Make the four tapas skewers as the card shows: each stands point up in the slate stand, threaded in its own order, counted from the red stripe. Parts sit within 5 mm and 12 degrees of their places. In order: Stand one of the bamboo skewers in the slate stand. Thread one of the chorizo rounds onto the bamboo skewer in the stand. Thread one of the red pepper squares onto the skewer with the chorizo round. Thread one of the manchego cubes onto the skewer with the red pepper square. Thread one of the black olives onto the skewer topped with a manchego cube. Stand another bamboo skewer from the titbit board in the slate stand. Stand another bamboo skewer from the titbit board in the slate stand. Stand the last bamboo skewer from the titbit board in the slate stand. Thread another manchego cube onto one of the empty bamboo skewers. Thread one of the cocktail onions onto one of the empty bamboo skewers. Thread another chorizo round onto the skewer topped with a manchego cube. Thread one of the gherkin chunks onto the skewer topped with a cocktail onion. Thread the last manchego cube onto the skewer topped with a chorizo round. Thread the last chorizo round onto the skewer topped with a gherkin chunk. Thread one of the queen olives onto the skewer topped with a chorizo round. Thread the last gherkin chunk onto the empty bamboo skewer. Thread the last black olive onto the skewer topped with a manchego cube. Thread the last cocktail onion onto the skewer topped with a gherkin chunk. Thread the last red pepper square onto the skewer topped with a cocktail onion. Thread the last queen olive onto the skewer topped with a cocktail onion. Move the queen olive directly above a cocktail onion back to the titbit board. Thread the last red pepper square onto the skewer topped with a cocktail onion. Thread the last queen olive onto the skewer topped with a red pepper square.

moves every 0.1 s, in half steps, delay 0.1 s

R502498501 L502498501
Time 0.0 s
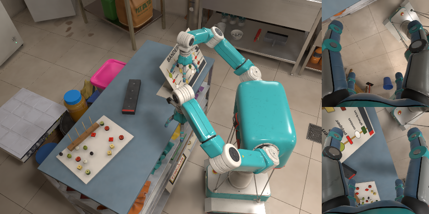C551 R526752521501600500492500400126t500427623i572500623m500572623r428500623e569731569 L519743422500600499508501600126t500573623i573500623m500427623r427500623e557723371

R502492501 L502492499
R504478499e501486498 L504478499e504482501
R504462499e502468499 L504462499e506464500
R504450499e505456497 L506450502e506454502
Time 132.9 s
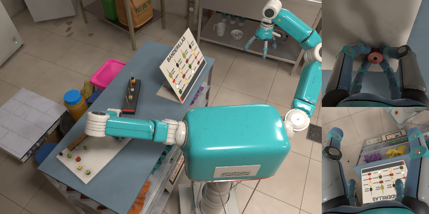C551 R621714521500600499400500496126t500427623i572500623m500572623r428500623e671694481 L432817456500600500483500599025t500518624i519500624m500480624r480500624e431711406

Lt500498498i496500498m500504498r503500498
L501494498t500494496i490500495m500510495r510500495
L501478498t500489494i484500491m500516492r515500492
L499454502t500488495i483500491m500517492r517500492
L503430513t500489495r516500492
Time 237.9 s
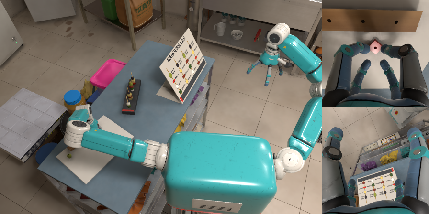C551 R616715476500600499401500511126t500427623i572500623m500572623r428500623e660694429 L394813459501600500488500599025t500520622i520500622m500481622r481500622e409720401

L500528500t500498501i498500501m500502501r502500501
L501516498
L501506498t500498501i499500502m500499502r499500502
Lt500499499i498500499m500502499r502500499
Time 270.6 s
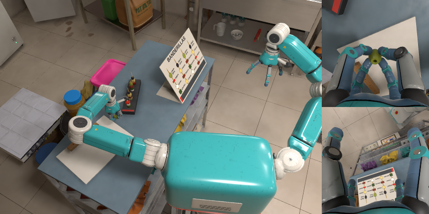C551 R616715476500600499401500511126t500427623i572500623m500572623r428500623e660694429 L428790481500600500596500471018t500515623i516500623m500484623r485500623e411726414

L534446592
L531450587
L529456578
L525464562
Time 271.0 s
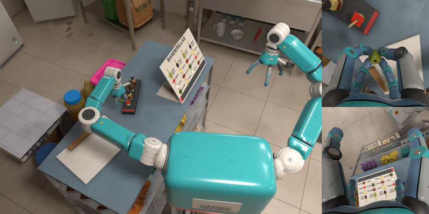C551 R616715476500600499401500511126t500427623i572500623m500572623r428500623e660694429 L434780501501600500596499470018t500515623i516500623m500484623r485500623e419732432

L518474548
L510484532
L506490518
L502492507
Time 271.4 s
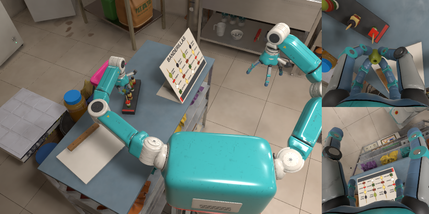C551 R616715476500600499401500511126t500427623i572500623m500572623r428500623e660694429 L438776510501600500596499470018t500515623i516500623m500484623r485500623e425733440

hold
hold
hold
L501506498
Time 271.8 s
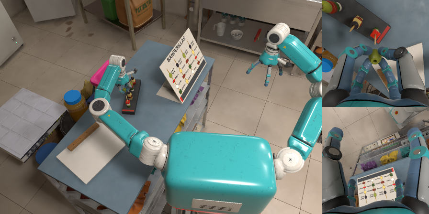C551 R616715476500600499401500511126t500427623i572500623m500572623r428500623e660694429 L438775511500600500596500470018t500515623i516500623m500484623r485500623e425733441

L501518498
L501522498
L501522498
L501520498
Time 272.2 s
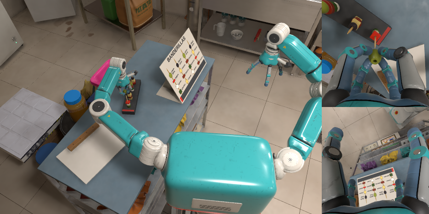C551 R616715476500600499401500511126t500427623i572500623m500572623r428500623e660694429 L438780511500600500596500470018t500515623i516500623m500484623r485500623e425735440

L501520498
L500522500
L501524498
L502534499
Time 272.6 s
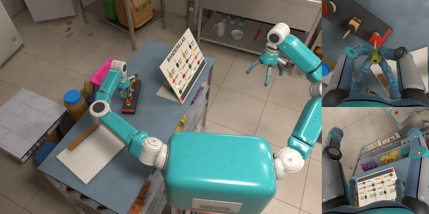C551 R616715476500600499401500511126t500427623i572500623m500572623r428500623e660694429 L438786511500600500596500470018t500515623i516500623m500484623r485500623e425737440

L502542499t500491496i488500494m500513494r513500494
L502546499t500497499i496500498m500505498r505500498
L501544498t500501500i501500500m500499500r499500500
L501530498t500502500i502500500m500498500r498500500
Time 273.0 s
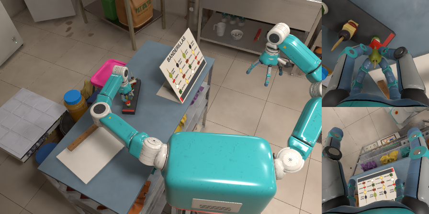C551 R616715476500600499401500511126t500427623i572500623m500572623r428500623e660694429 L439796511500600500595500470020t500516624i517500623m500483623r483500624e425741440

L501512498t500503500i503500500m500497500r497500500
L501502498t500504500i504500500m500496500r496500500
L501498498i503500500m500497500
Li501500500
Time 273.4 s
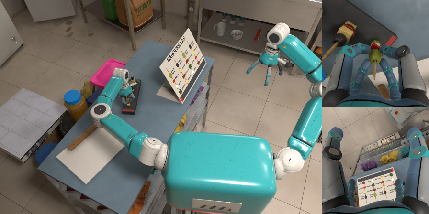C551 R616715476500600499401500511126t500427623i572500623m500572623r428500623e660694429 L439798511500600500595500470029t500521624i521500623m500479623r479500624e425742440

hold
L501492498t500500499r500500499
L501478498
L499458498
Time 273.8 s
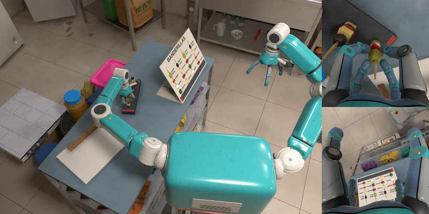C551 R616715476500600499401500511126t500427623i572500623m500572623r428500623e660694429 L439797511500600500595500470029t500521623i521500623m500478623r479500623e425741440

L499434498
L501416496t500504500i504500500m500496500r495500500
L503408490t500507500i507500500m500494500r493500500
L507408481t500504500i504500500m500496500r496500500
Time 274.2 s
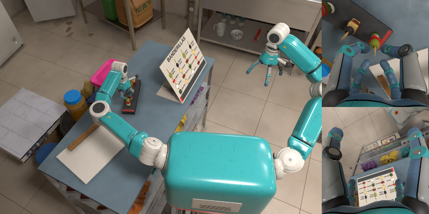C551 R616715476500600499401500511126t500427623i572500623m500572623r428500623e660694429 L439781510500600500596500470035t500524623i524500623m500476623r476500623e424735440

L515420465t500510500i510500500m500490500r490500500
L521436452t500504500i504500500m500496500r496500500
L521452450t500511500i511500500m500489500r489500500
L517466457t500503500i504500500m500496500r496500500
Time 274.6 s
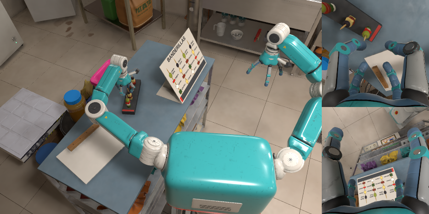C551 R616715476500600499401500511126t500427623i572500623m500572623r428500623e660694429 L443767502500600501596500470051t500532623i531500623m500468624r469500623e421729434

L512476468t500509500i510500500m500490500r490500500
L507484479
L504490491
hold
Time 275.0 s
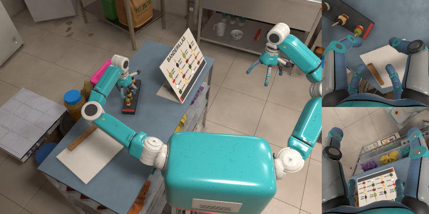C551 R616715476500600499401500511126t500427623i572500623m500572623r428500623e660694429 L445764497500600500596500471068t500541623i540500623m500460624r460500623e419727432

L501496498i502500500
Lr499500500
hold
hold
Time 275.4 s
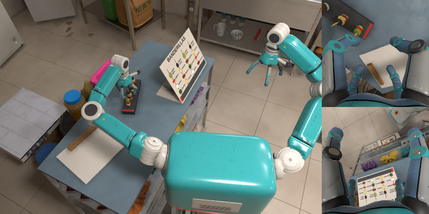C551 R616715476500600499401500511126t500427623i572500623m500572623r428500623e660694429 L445764497500600500596500471069t500541623i541500623m500459624r459500623e420727432

hold
hold
hold
hold
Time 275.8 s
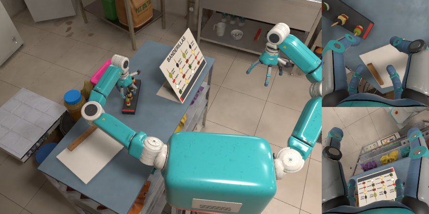C551 R616715476500600499401500511126t500427623i572500623m500572623r428500623e660694429 L445764497500600500596500471069t500541623i542500623m500459624r459500623e420727432

done
